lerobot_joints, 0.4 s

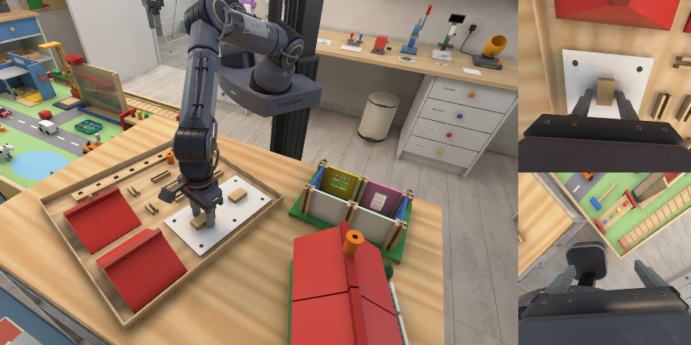R joints -9 6 -4 111 -21 67 14, 374 -243 1049, 0 0 -100, 0 -100 0, 110. L joints 14 65 -54 64 39 56 -40, 493 542 789, 0 1 -100, 32 -95 -1, 46. Torso joints 526. Base. Camera 620 1011 1345, -40 -65 -65, -87 49 4
{"right_j1.pos": -8.7, "right_j2.pos": 5.6, "right_j3.pos": -3.9, "right_j4.pos": 110.6, "right_j5.pos": -21.3, "right_j6.pos": 67.1, "right_j7.pos": 13.8, "right_grip.pos": 100, "left_j1.pos": 13.8, "left_j2.pos": 64.6, "left_j3.pos": -54.2, "left_j4.pos": 63.8, "left_j5.pos": 38.9, "left_j6.pos": 55.5, "left_j7.pos": -40.0, "left_grip.pos": 42, "t1.pos": 525.9, "forward.pos": 0.0, "left.pos": 0.0, "turn_left.pos": 0.0}

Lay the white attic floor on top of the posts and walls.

{"right_j1.pos": -8.7, "right_j2.pos": 5.6, "right_j3.pos": -3.9, "right_j4.pos": 110.6, "right_j5.pos": -21.3, "right_j6.pos": 67.1, "right_j7.pos": 13.8, "right_grip.pos": 100, "left_j1.pos": 13.9, "left_j2.pos": 64.4, "left_j3.pos": -54.0, "left_j4.pos": 64.2, "left_j5.pos": 39.1, "left_j6.pos": 55.2, "left_j7.pos": -40.3, "left_grip.pos": 5, "t1.pos": 525.9, "forward.pos": -0.2, "left.pos": 0.1, "turn_left.pos": 0.0}
